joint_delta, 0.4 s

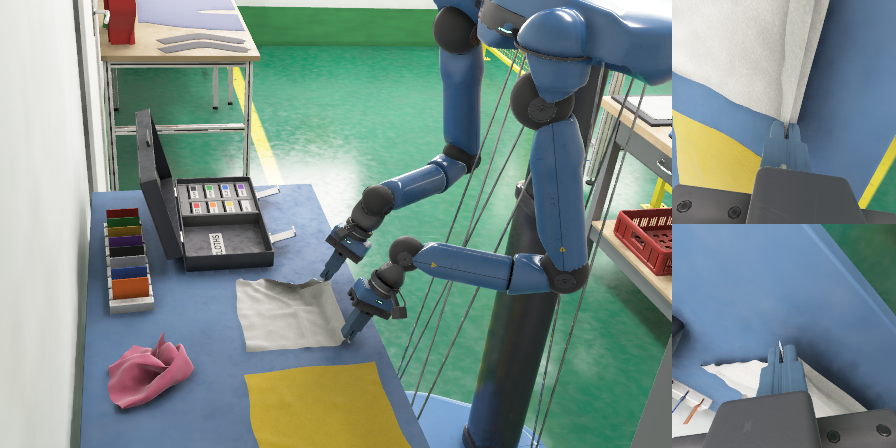R joints -32 -23 115 -15 -68 161, 367 -100 37, 48 1 -88, -71 59 -38, 2. L joints -26 -24 115 -13 -65 -62, 369 126 36, 48 -1 -88, -88 0 -48, 2. Torso joints 745. Base. Camera 792 1448 1102, -23 -83 -50, -97 23 8

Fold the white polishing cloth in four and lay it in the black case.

R495497493495499498501 L497495495499503509501
